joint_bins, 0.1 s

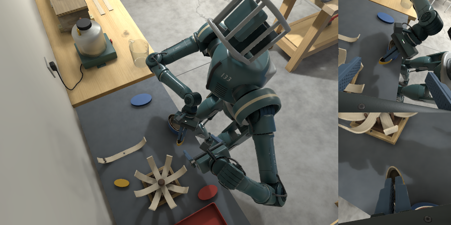R joints 73 3 -90 116 -136 82 64, 335 143 92, 38 41 -83, 74 -67 0, 5. L joints 18 64 24 119 -53 101 -27, 315 281 298, 9 -78 -62, -98 -19 11, 110. Torso joints 389. Base. Camera 512 557 1093, -14 -49 -86, -95 30 -1

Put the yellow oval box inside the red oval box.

129 132 130 132 132 126 123 21 128 128 128 128 128 128 128 255 128 128 128 128
